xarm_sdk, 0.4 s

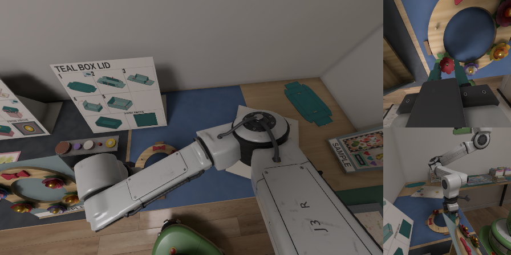R 417 406 60, 0 0 -100, 58 -82 0, 34. Base. Head 29 66. Camera 495 224 575, 36 20 -91, 48 -88 0
arm.set_servo_cartesian([417.0, 406.2, 59.8, 180.0, 0.3, 35.3])
arm.set_gripper_position(309)
base.move(0.0, 0.0, 0.0)
head.move(28.5, 65.8)

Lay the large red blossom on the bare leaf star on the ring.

arm.set_servo_cartesian([409.1, 412.0, 48.3, 180.0, 0.3, 35.2])
arm.set_gripper_position(298)
base.move(0.0, -0.1, 0.0)
